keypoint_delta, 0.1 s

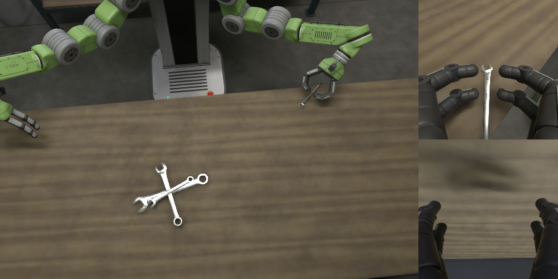R -666 1045 346, 3 94 -34, 100 0 9, 126, tips 18 -74 147, 18 74 147, -18 74 147, -18 -74 147. L 391 1111 523, -55 58 -60, -74 0 67, 24, tips 18 20 130, 18 -20 131, -18 -20 130, -18 20 131. Camera 1153, 0 96 30, 100 -1 0

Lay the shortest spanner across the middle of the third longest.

R500500500i500500500m500500500 L499501500497500503504500497t500500500i500500500m500500500r500500500
